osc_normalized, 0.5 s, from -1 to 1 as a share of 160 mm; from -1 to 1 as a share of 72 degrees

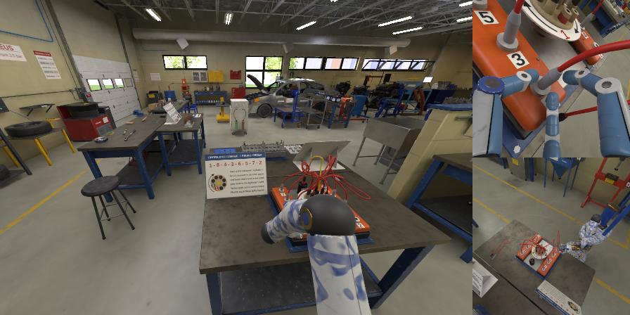R 623 1 126, 70 -59 -40, -61 -79 8, 33, tips 0 -27 147, 21 14 146, -18 13 146. Base. Camera 29 174 752, 86 22 -46, 25 -97 0

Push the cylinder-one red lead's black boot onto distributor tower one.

[-0.230, 0.197, 0.261, -0.005, -0.006, 0.000, 0.50, 0.000, 0.000, 0.000, -0.028, -0.016, -0.001, -0.007, -0.002, 0.004, 0.000, 0.000, 0.000]
